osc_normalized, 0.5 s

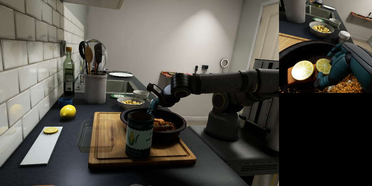R 419 3 57, 46 -16 -87, -32 -95 0, 31, tips 12 10 91, 13 70 92, 5 37 61. Base. Camera 604 654 314, -21 -95 -24, -98 20 9

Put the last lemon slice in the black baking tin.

[0.448, 0.043, 0.142, 0.004, -0.018, 0.359, 0.13, 0.008, -0.016, 0.010, 0.000, 0.011, 0.012, 0.000, 0.000, 0.007, 0.000, 0.000, 0.000]
